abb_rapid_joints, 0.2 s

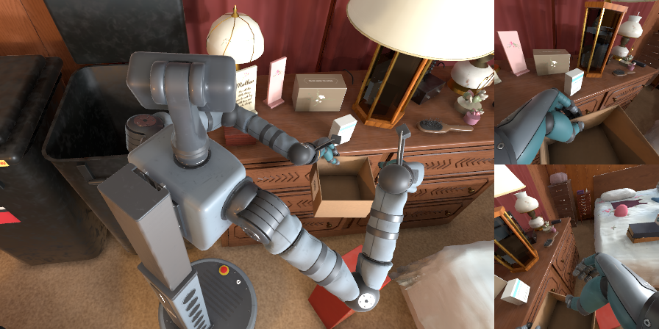R joints 12 60 25 124 -124 89 -94, 452 -347 1052, 53 49 -70, 60 -79 -10, 40, tips 15 19 124, 21 74 125, 4 74 125, -12 75 122, -28 77 109. L joints 75 -7 -91 86 21 -85 144, 490 -192 926, 38 -57 -73, -84 -55 -1, 0, tips 15 -37 123, 21 -49 124, 5 -50 125, -12 -50 119, -27 -49 108. Torso joints 691. Camera -220 -349 1696, 51 37 -77, 62 -79 3
T_ROB_R: MoveAbsJ [11.6,59.9,24.6,123.6,-124.3,88.9,-93.5], vmax, fine, tool0;
T_ROB_R: g_MoveTo 39.9;
T_ROB_R: Set_thumb [15.1,19.2,124.1];
T_ROB_R: Set_index [21.0,74.2,125.2];
T_ROB_R: Set_middle [4.1,73.9,124.8];
T_ROB_R: Set_ring [-12.4,74.8,121.8];
T_ROB_R: Set_little [-27.6,77.2,109.0];
T_ROB_L: MoveAbsJ [75.4,-7.5,-91.2,86.0,20.6,-85.5,144.3], vmax, fine, tool0;
T_ROB_L: g_MoveTo 0.0;
T_ROB_L: Set_thumb [14.9,-37.4,123.3];
T_ROB_L: Set_index [21.4,-49.0,124.0];
T_ROB_L: Set_middle [4.6,-50.2,124.6];
T_ROB_L: Set_ring [-11.5,-50.2,119.1];
T_ROB_L: Set_little [-27.0,-49.3,108.1];
Set_torso [690.8];

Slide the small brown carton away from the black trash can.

T_ROB_R: MoveAbsJ [11.6,59.9,24.7,123.9,-124.3,89.0,-93.3], vmax, fine, tool0;
T_ROB_R: g_MoveTo 40.2;
T_ROB_R: Set_thumb [15.2,18.9,124.2];
T_ROB_R: Set_index [20.9,74.3,125.1];
T_ROB_R: Set_middle [4.1,73.4,124.8];
T_ROB_R: Set_ring [-12.4,74.6,121.8];
T_ROB_R: Set_little [-27.5,77.1,109.0];
T_ROB_L: MoveAbsJ [75.3,-7.0,-91.1,86.5,20.6,-85.5,144.3], vmax, fine, tool0;
T_ROB_L: Set_thumb [16.9,-71.5,105.3];
T_ROB_L: Set_index [18.3,-28.6,112.0];
T_ROB_L: Set_middle [4.6,-42.7,120.4];
T_ROB_L: Set_ring [-11.5,-48.6,118.5];
T_ROB_L: Set_little [-27.2,-49.1,108.1];
